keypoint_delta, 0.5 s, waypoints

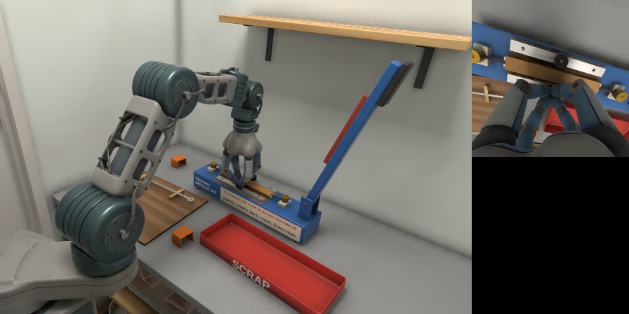R 42 485 837, 0 100 -1, 36 -1 -93, 5, tips 0 -12 155, 12 0 155, 0 12 155, -12 0 155. Base. Camera 587, 3 44 90, 100 -6 0

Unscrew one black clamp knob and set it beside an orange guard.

R500502499490500481511500522t500510494i482500489m500483490r518500489
